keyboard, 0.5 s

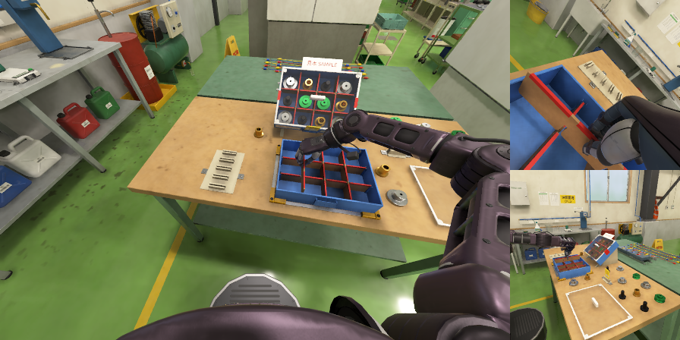R 171 459 388, -7 100 4, -99 -7 10, 0, tips 13 35 104, 19 46 105, 6 45 105, -8 36 47, -18 35 43. Base. Head 0 52. Camera 529, 0 79 62, 100 0 0

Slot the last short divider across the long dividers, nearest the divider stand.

> f25 w1 k1 thumb -1 -4 5 index 1 2 2 middle 1 2 1
